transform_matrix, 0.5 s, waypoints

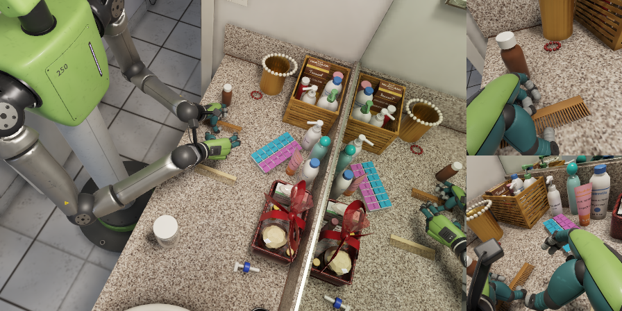R 486 148 131, -25 74 -62, 95 31 -1, 78, tips 15 0 124, 24 93 125, 6 93 125, -10 40 66, -21 39 59. L 448 264 17, 47 4 -88, 9 -100 0, 31, tips 16 -15 107, 16 -79 108, 6 -44 75, -10 -40 66, -21 -39 60. Camera 697 -452 1166, -12 46 -88, 92 39 8
right matrix: -0.187 0.951 -0.246 0.486 0.594 0.309 0.742 0.148 0.782 -0.007 -0.623 0.131; gripper: 0.078; thumb: 0.015 0.000 0.124; index: 0.024 0.093 0.125; middle: 0.006 0.093 0.125; ring: -0.010 0.040 0.066; little: -0.021 0.039 0.059
left matrix: 0.878 0.088 0.471 0.448 0.078 -0.996 0.042 0.264 0.473 0.000 -0.881 0.017; gripper: 0.031; thumb: 0.016 -0.015 0.107; index: 0.016 -0.079 0.108; middle: 0.006 -0.044 0.075; ring: -0.010 -0.040 0.066; little: -0.021 -0.039 0.060

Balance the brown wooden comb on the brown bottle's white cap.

right matrix: -0.187 0.951 -0.246 0.486 0.595 0.309 0.742 0.148 0.782 -0.007 -0.623 0.131; little: -0.021 0.039 0.060
left matrix: 0.878 0.093 0.470 0.448 0.082 -0.996 0.044 0.264 0.472 0.000 -0.881 -0.003; thumb: 0.016 -0.016 0.108; ring: -0.010 -0.040 0.065
